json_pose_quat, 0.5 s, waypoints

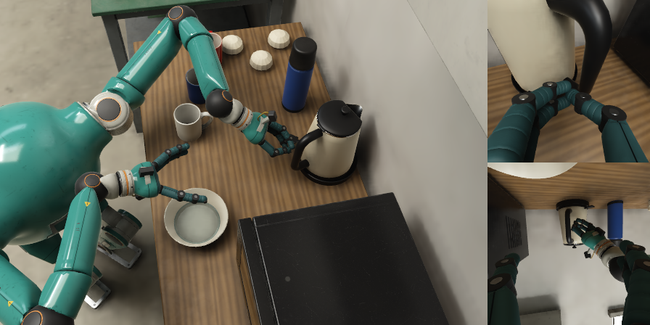R 420 194 196, 57 77 -28, -81 59 -1, 126, tips 0 -75 146, 12 74 147, -12 74 146. L 557 440 118, 76 29 -59, 35 -94 0, 0, tips 0 4 144, 12 -5 146, -12 -4 146. Camera 797 -200 1145, -26 44 -86, 83 55 3
{"right": {"position": [0.420, 0.194, 0.196], "rotation": [0.537, -0.363, 0.713, 0.269], "gripper": 0.126, "thumb": [0.000, -0.075, 0.146], "index": [0.012, 0.074, 0.147], "middle": [-0.012, 0.074, 0.146]}, "left": {"position": [0.557, 0.440, 0.118], "rotation": [0.082, -0.876, -0.160, -0.447], "gripper": 0.000, "thumb": [0.000, 0.004, 0.144], "index": [0.012, -0.005, 0.146], "middle": [-0.012, -0.004, 0.146]}}

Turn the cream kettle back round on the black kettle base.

{"right": {"position": [0.420, 0.195, 0.196], "rotation": [0.539, -0.362, 0.711, 0.270]}, "left": {"position": [0.599, 0.419, 0.117], "rotation": [0.106, -0.864, -0.208, -0.446], "thumb": [0.000, 0.000, 0.143], "index": [0.012, -0.002, 0.145], "middle": [-0.012, 0.000, 0.145]}}
